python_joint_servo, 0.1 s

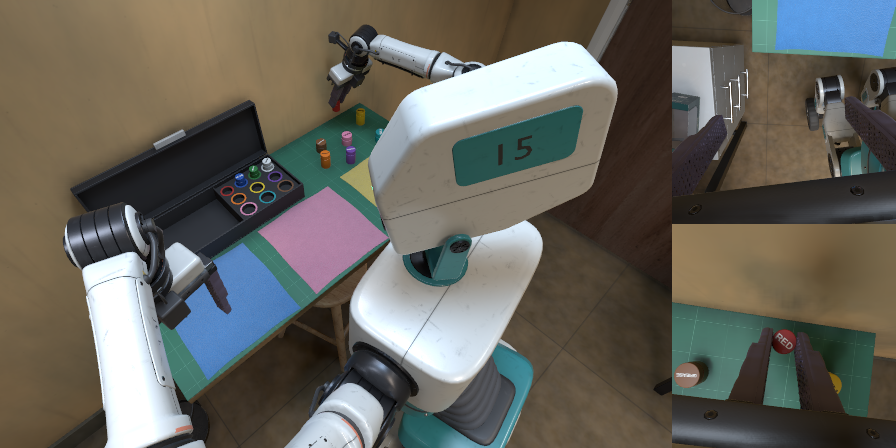R joints 115 53 -117 60 -81 68 15, 642 -499 883, 42 -8 -91, -18 -98 0, 24. L joints 6 136 26 105 -36 101 -151, 305 318 1067, 0 0 -100, 0 -100 0, 128. Torso joints 199. Base. Camera -20 366 1646, 38 -48 -79, -80 -60 -2
right.servo_j([2.008, 0.928, -2.034, 1.044, -1.407, 1.188, 0.267])
right.gripper.move(0.024)
left.servo_j([0.100, 2.372, 0.449, 1.834, -0.633, 1.763, -2.627])
left.gripper.move(0.128)
torso.move(0.199)
base.move(0.000, 0.000, 0.000)

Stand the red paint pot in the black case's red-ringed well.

right.servo_j([2.070, 0.879, -2.063, 1.075, -1.393, 1.225, 0.335])
right.gripper.move(0.019)
left.servo_j([0.099, 2.372, 0.449, 1.834, -0.633, 1.762, -2.628])
